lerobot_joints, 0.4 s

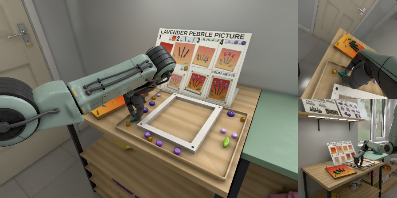R joints 32 9 88 38 -98 -89, 501 -118 31, 0 0 -100, 47 88 0, 3, tips 20 40 148, 21 71 150, 8 53 86, -13 49 77. Torso joints 716. Base. Camera 50 -395 416, 77 37 -52, 40 -91 -6
{"j1.pos": 31.9, "j2.pos": 9.5, "j3.pos": 87.5, "j4.pos": 37.6, "j5.pos": -97.8, "j6.pos": -89.0, "grip.pos": 2, "thumb_x.pos": 19.7, "thumb_y.pos": 39.8, "thumb_z.pos": 148.4, "index_x.pos": 21.4, "index_y.pos": 70.6, "index_z.pos": 149.6, "middle_x.pos": 8.1, "middle_y.pos": 52.9, "middle_z.pos": 86.5, "ring_x.pos": -13.3, "ring_y.pos": 48.6, "ring_z.pos": 76.7, "t1.pos": 716.3, "forward.pos": 0.0, "left.pos": 0.0, "turn_left.pos": 0.0}

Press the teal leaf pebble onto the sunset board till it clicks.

{"j1.pos": 30.5, "j2.pos": 7.3, "j3.pos": 96.2, "j4.pos": 37.7, "j5.pos": -98.9, "j6.pos": -79.7, "grip.pos": 1, "thumb_x.pos": 19.7, "thumb_y.pos": 41.0, "thumb_z.pos": 148.1, "index_x.pos": 21.4, "index_y.pos": 70.4, "index_z.pos": 150.7, "middle_x.pos": 8.1, "middle_y.pos": 52.8, "middle_z.pos": 89.4, "ring_x.pos": -13.3, "ring_y.pos": 48.5, "ring_z.pos": 79.5, "t1.pos": 716.4, "forward.pos": 0.0, "left.pos": 0.0, "turn_left.pos": 0.0}
